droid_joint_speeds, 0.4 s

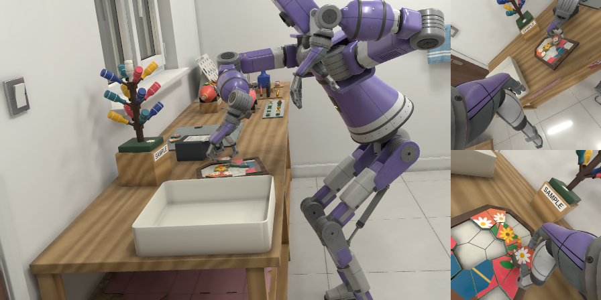R joints 123 10 -110 103 52 -72 99, 487 80 30, -10 -1 -100, 99 12 -10, 24, tips 16 20 107, 16 74 108, 6 45 63, -10 43 56. L joints 101 133 -43 134 116 -80 -4, 231 412 285, -27 18 -94, -94 16 30, 96, tips 15 12 123, 21 -106 124, 4 -106 125, -12 -107 122. Torso joints 318. Base. Camera 669 1820 560, -10 -96 -27, -99 14 -11

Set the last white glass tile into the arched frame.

[-0.04, 0.00, -0.02, -0.02, -0.04, 0.02, 0.01, 0.90, 0.000, 0.000, 0.000, 0.000, 0.000, 0.000, 0.000, 0.000, 0.000, 0.000, 0.000, 0.000, 0.00, 0.00, 0.00, 0.00, 0.00, 0.00, 0.00, 0.00, 0.000, 0.000, 0.000, 0.000, 0.000, 0.000, 0.000, 0.000, 0.000, 0.000, 0.000, 0.000, 0.000, 0.000, 0.000, 0.000]
